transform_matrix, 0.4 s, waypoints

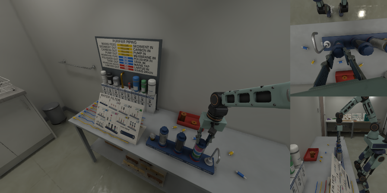R 474 48 202, 0 0 -100, -20 98 0, 36. Base. Camera 0 175 740, 75 37 -55, 44 -90 0
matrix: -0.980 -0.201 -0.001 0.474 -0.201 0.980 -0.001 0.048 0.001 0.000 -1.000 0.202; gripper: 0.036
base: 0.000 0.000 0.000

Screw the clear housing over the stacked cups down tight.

matrix: -0.978 0.207 -0.001 0.475 0.207 0.978 0.000 0.048 0.001 0.000 -1.000 0.202; gripper: 0.024
